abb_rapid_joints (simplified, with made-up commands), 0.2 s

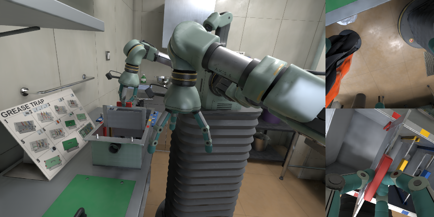R joints 107 8 -94 100 -117 106 -19, 458 40 258, 18 -2 -98, -22 -98 -2, 5, tips 0 -16 145, 7 6 144, -3 6 145. L joints 121 87 -94 132 -124 139 -96, 284 410 276, 0 0 -100, 0 -100 0, 142, tips 0 82 147, 71 -41 147, -71 -41 147. Torso joints 432. Base. Camera 382 790 492, -13 -94 -32, -99 11 7
T_ROB_R: MoveAbsJ [107.4,7.6,-93.5,100.3,-117.2,105.9,-18.8], v10, fine, tool0;
T_ROB_R: g_MoveTo 4.6;
T_ROB_R: Set_thumb [0.0,-15.6,145.4];
T_ROB_R: Set_index [6.7,5.8,143.7];
T_ROB_R: Set_middle [-2.7,6.0,145.1];
T_ROB_L: MoveAbsJ [120.5,87.3,-94.5,131.6,-124.0,138.5,-95.5], v10, fine, tool0;
T_ROB_L: g_MoveTo 142.1;
T_ROB_L: Set_thumb [0.0,82.0,146.6];
T_ROB_L: Set_index [71.1,-41.0,146.5];
T_ROB_L: Set_middle [-71.1,-41.1,146.5];
Set_torso [431.6];
Set_base [0.0,0.0,0.0];

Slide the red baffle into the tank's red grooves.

T_ROB_R: MoveAbsJ [104.6,7.6,-95.0,101.5,-119.4,103.9,-16.8], v80, fine, tool0;
T_ROB_R: g_MoveTo 36.0;
T_ROB_R: Set_thumb [0.0,14.5,125.0];
T_ROB_R: Set_index [-25.2,-14.5,112.8];
T_ROB_R: Set_middle [29.8,-16.6,109.4];
